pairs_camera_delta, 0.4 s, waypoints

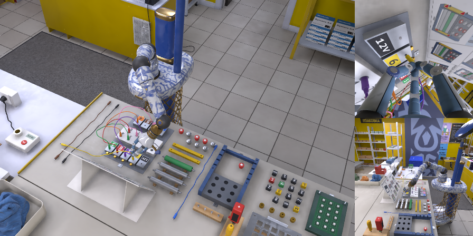R -228 191 1825, -62 68 38, -71 -29 -64, 0, tips 0 -3 147, 6 7 148, -6 6 148. Base. Camera 2382, 4 -69 -72

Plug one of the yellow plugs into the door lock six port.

position x=+0 y=+4 z=+5 rotation rx=+0.2 ry=+0.2 rz=-0.1 thumb thumb_x=+0 thumb_y=+6 thumb_z=-3 index index_x=-10 index_y=-8 index_z=-6 middle middle_x=+11 middle_y=-9 middle_z=-7 | base forward=+0 left=+0 turn_left=+0.0
